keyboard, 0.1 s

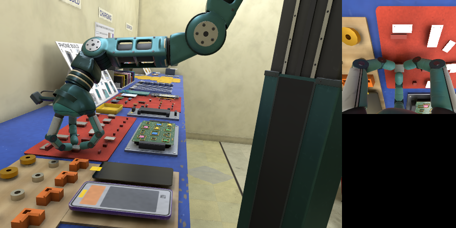R -217 250 543, 0 100 0, 54 0 84, 22, tips 0 -18 136, 17 10 137, -17 10 137. Base. Camera 262, 2 25 97, 100 -9 0

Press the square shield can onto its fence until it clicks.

> d1 r4 w1 x15
